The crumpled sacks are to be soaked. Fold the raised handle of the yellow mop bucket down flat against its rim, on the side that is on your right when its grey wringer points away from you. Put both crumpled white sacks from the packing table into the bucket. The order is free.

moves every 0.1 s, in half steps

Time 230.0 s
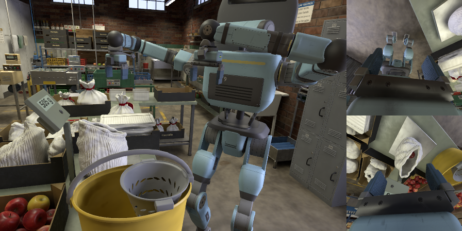C518 R427542526500600500585500447094e433501625 L529532459500600500415500553094e621502422

hold
hold
R498500501500502500500
R497498504498506501500
R495496507497508499500 L500500500
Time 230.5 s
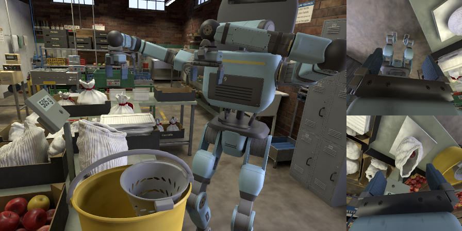C518 R427542526500600499583500445094e433501626 L529532459500600500415500553094e621502422

R491494509497512499500
R490494510497516499500e504504516
R489492513495518498500e506504520
R488490516494520497500e506508520
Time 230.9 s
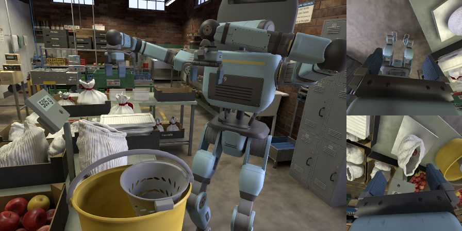C518 R424540529501600496576496435094e434502629 L529532459500600500415500553094e621502422

R485490519494524497500e506512524
R484492520492528498500e507514526
R484492520491530496500e508518528
R484492520492532493500e507522526
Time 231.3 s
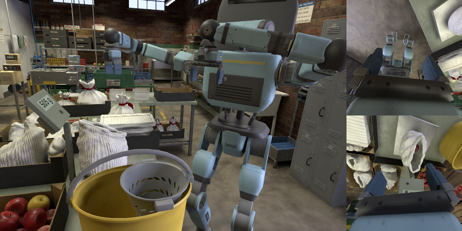C518 R421538533503599489559489420094e436506635 L529532459500600500415500553094e621502422

R484492520492534493500e507524526
R484492520489536492500e508526528
R484494520488538490500e507532526
R484494517489538488500e505536522
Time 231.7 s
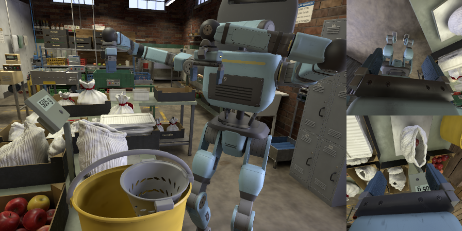C518 R417537537506598480533479408094e437512641 L529532459500600500415500553094e621502422

R485496515488538486500e505536518
R488498511488540486500e505540518
R490500507489542483500e503546514
R493502504487540480500e503548510 Le502500499
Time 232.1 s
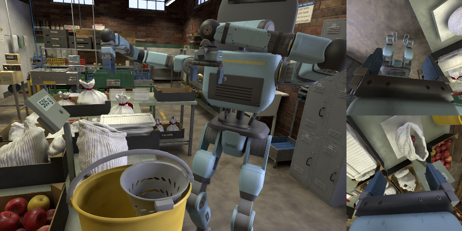C518 R415536540510594469500469405094e438521645 L529532459500600500415500553094e621502422

R493502499486540478500
R495498491487540475500
R497502486489538474500e497548495
R500500479489536472500e494554485
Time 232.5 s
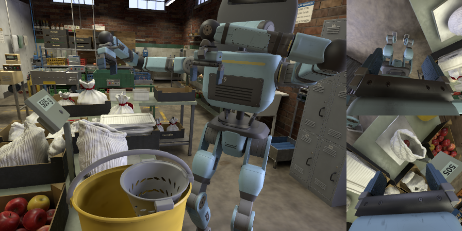C518 R414537537516588456465463414094e438533645 L529532459500600500415500553094e621503422

R507496474489534470500e492554477
R509494466491532471500e490552469
R511494460493530470500e488546465
R514486454492528468500e487542459
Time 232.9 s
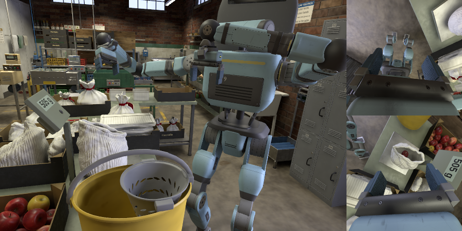C518 R416535529524580445437470428094e436544638 L529532459500600500415500553094e621502422

R520482448492526468500e486542453
R523480445495522469500e484534445
R523482440496518471500e484530440
R522484431498512474500e484528432
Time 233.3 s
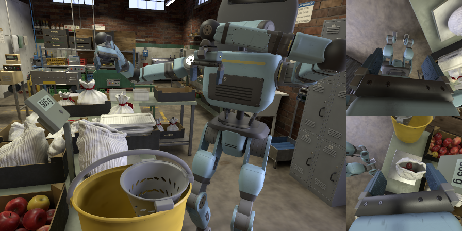C518 R421531517533572438421485440094e432552626 L529532459500600500415500553094e621502422

R520494422498502479500e483522421
R515508413498492488500e484516414
R511526401498482496500e486512406
R512542387497470506500e489508395
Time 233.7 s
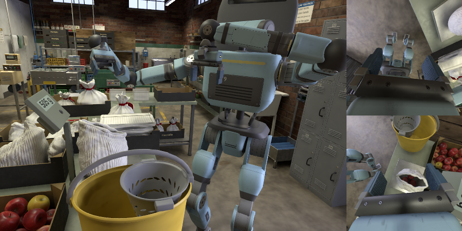C518 R425534496544568442427490433094e429556606 L529532459500600500415500553094e621502422

R516556376494462514500e493502384
R521564373495456521500e498494386
R528562379495454525500e502482385
R532556386495452530500e507472390
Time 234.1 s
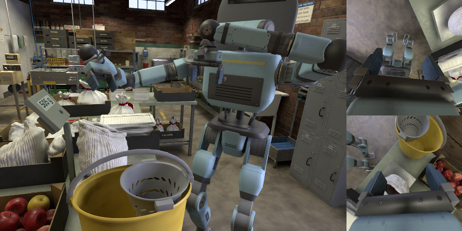C518 R431547468550574456456478413094e429554580 L529532459500600500415500553094e621502422

R535550395496452531500e512466394
R535542404498454530500e515458401
R533534412498456530500e520456406
R528526424499458532500e523454415
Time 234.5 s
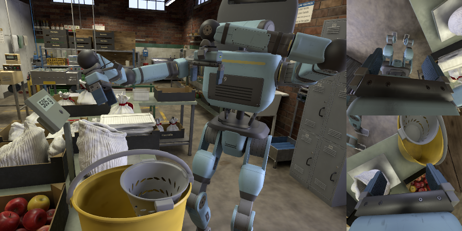C518 R439556447545585472495471404094e433545557 L529532459500600500415500553094e621502422

R523518433501460531500e526450421
R517510443503462530500e528448429
R512504450503466530500e528450438
R509498457502468529500e527450445
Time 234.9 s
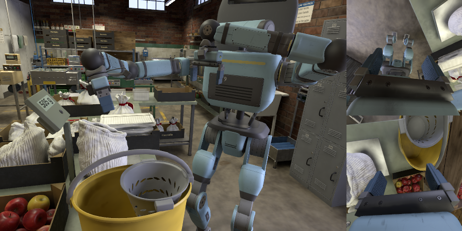C518 R443557435530594484529475407094e439534541 L529532459500600500415500553094e621502422

R505492463502472526500e527454452
R501488468504476525500e528456458 Le500500500
R498486474505478522500e528460463
R496484480503480519500e523464470
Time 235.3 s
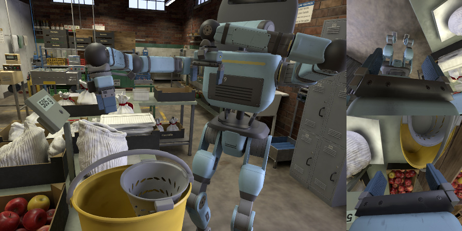C518 R443555428515599491549485414094e446524531 L529532459500600500415500553094e621502422

R495484482502484517500e520468474
R497484486503488514500e519474476
R497488490501490511500e512480484
R498490492500492509500
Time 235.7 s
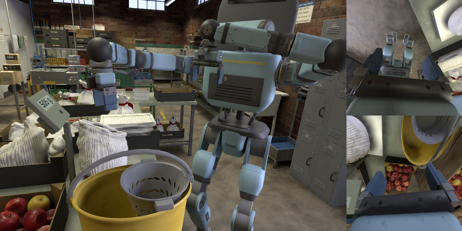C518 R442551425506600494559492419094e450518527 L529532459500600500415500553094e621502422

R498494496
R499498498501498502500
hold
R500500500
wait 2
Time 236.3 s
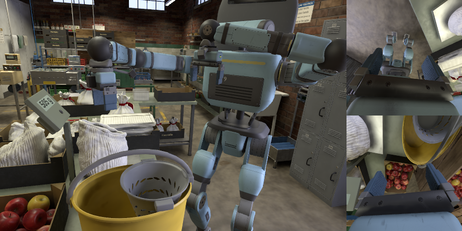C518 R442551425504600494560493420094e451517526 L529532459500600500415500553094e621502422

R500504500e500504500 L500504500e500504500
R500516500e500514500 L500516500e500516500
R500530500e500530500 L500530500e500530500
R500542500e500540500 L499542498e500540500
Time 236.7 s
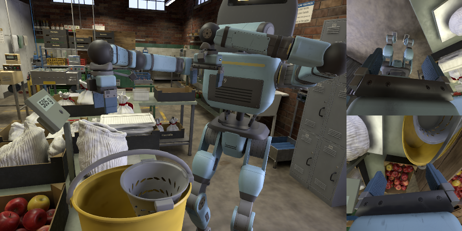C518 R442555425504600494560493420094e451521526 L529536459500600500415500553094e621506422

R499552498e500546500 L499550498e500546500
R499552498e500548500 L500552500e499548498
R500542500e500540500 L500542500e500540500
R501538502e500538500 L500538500e500540500
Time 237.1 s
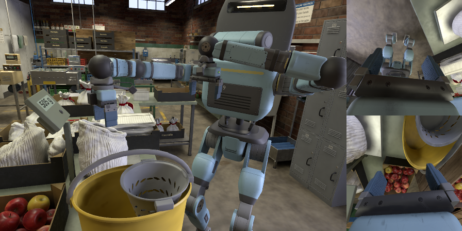C518 R442566424504600494560493420094e450531526 L529547459500600500415500553094e621516422

R501538502e500542500 L501538502e500542500
R500542500e500542500 L500542500e500542500
R500544500e500542500 L499542498e500540500
R500542500e500542500 L500542500e500542500
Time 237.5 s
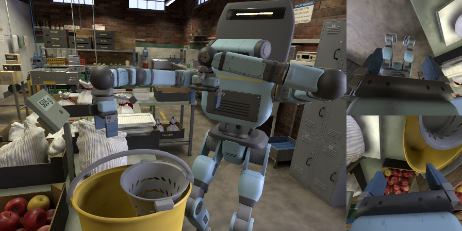C518 R442575425504600494560493420094e450540526 L529556459500600500415500553094e621525422

R500540500e500542500 L500540500e500542500
R500536500e502538499 L500536500e500538500
R500528500e502534499 L500528500e499532503
R500514500e502520499 L500514500e501518502
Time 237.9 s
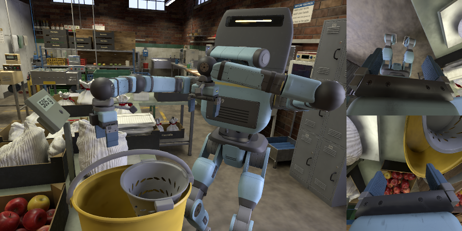C518 R442583425504600494560493420094e451549526 L529564459500600500415500553094e621534422

Le500506500
L501500502
hold
hold
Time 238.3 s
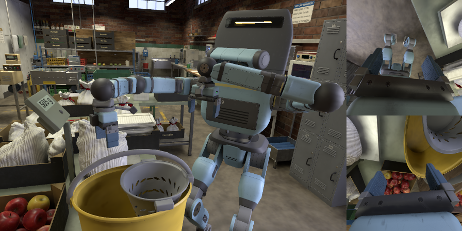C518 R442583425504600494560493420094e451549526 L529564459500600500415500553094e621535422

R499506498500500500461 L497502495500500500460
R501526497 L487500480496504502460
R502550495 L473496462493510504460
R500574491 L460494442492516506460
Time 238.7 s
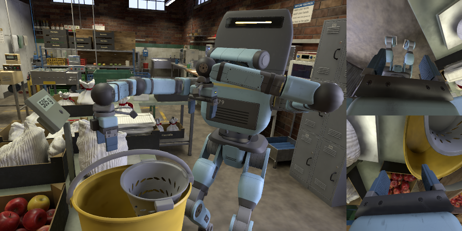C518 R442589424504600494560493420065e451552526 L526564455498600497417500556069e620535422

R500586487 L449494425490518507471
R501580488 L444492416489520508500
R501566493500502500500 L442490416487522509500
R503554496 L442490417487522509500
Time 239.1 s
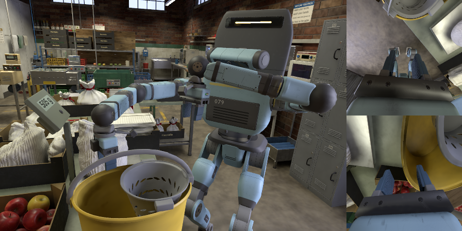C518 R442606422504600494559493420055e452560524 L515562437492599490427501568040e615535424

R503548496 L442490416487522509500
R501544497 L441490414485522510500
R501540497500500500460 L442494416485520510500
R502524499500500500460 L446510424485522510500
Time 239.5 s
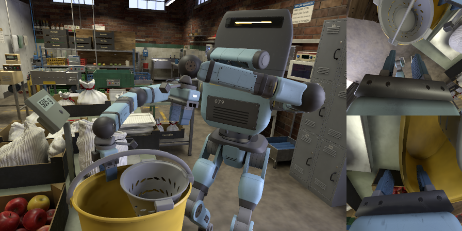C518 R443616421504600494559493420055e453565523 L502560418483597483439504579040e608536427

R500506500500500500460 L453526437487522509500
R500500500500500500461 L467536459489516508500
L480538479491512505500
L492524493495506503500
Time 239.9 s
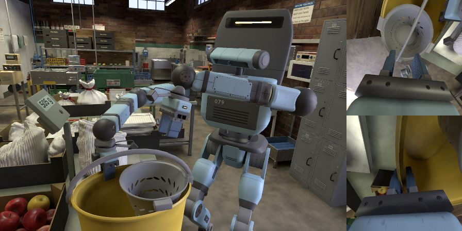C518 R443617421504600494559493420013e453566523 L494567408476594477450508586040e604540427

L497508499
hold
hold
hold
L494520497
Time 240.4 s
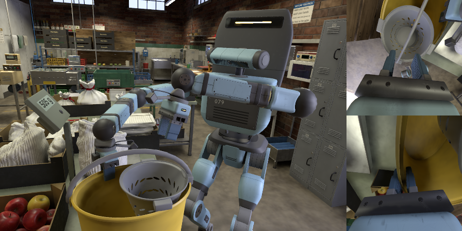C518 R443617421505600494559492420013e453566523 L494568407475594477450508586040e604541427

L488542490501502502500
L484554488
L485556485500500500500
L491548475
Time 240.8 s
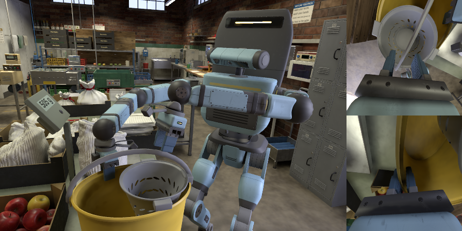C518 R443617421505600494559492420013e452566523 L491579405474594477450507587040e602547427

L500540462
L509528450
L516520444
L517522443
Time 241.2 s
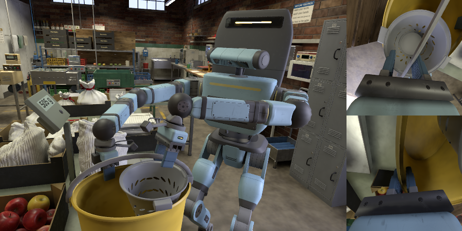C518 R443617421505600494559492420013e452566523 L493586394474594477450507587040e602551427

L517528446
L516532449
L515534451
L515532451
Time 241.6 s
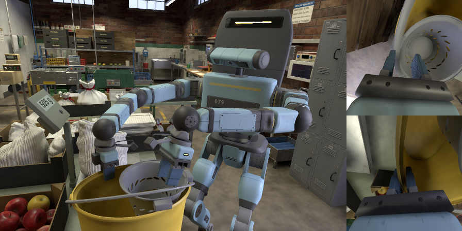C518 R443617421505600494559492420013e453566523 L496593383474594477450507587040e603555426

L513526452
L511516458e495504503
L510506468e496474505
L507498483e499472503
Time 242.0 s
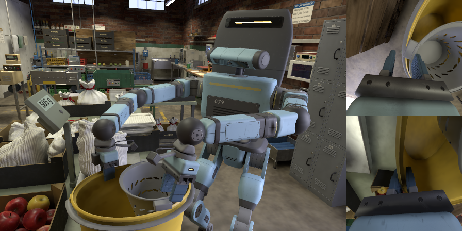C518 R443617421505600494559492420013e452566523 L499597373474594477451507587040e602555426

Le498484501
hold
hold
R507500512503506501500 L507478505
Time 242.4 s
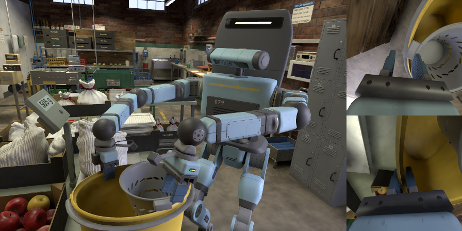C518 R443617421505600494559492420013e452566523 L499597373474594477450507586040e602553427

R513500525503514501500 L516452512
R515500533503520501500 L528430519
R518500534503522501500 L539420527500498500540
R518500534503522501500 L557426531504494498540
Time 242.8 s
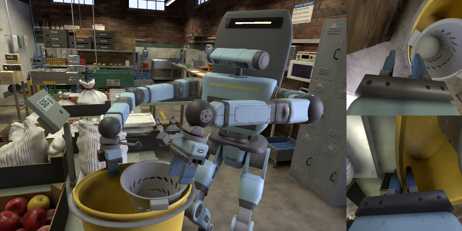C518 R446617427504600493548492413013e447566530 L505583377474594477450508586040e611544424

R520500533503522501500 L573438536507490496540
R520498530502522499500 L586454538509486495540
R520498530500522500500 L595470538511482494525
R517498527501520502500 L599482538511480492500
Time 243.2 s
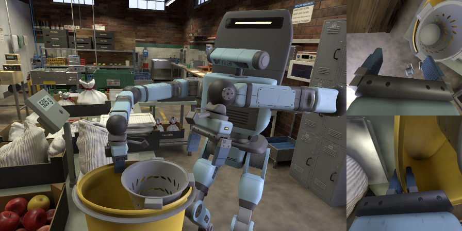C518 R451617434503600492533492406013e442566537 L524572385480596480441505581094e630536419

R515498524503516501500 L602486539511480492500
R509498513503510501500 L602488539511482494500
L602488539511482494500
L602488539511480492500
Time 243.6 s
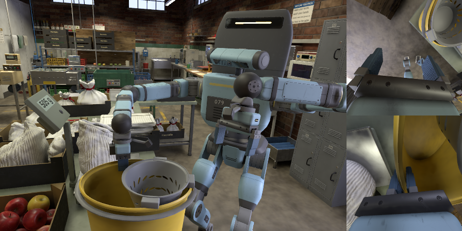C518 R453617437502600492526492404013e440566540 L546569394486598484430502572094e650534418

R498498501503500501540 L601488537511480492500
R498500501503500501540 L600488540512482493500e588496508
R500498500503502501540 L602488539512482493500e588494512
L602488539510482493500e585498516
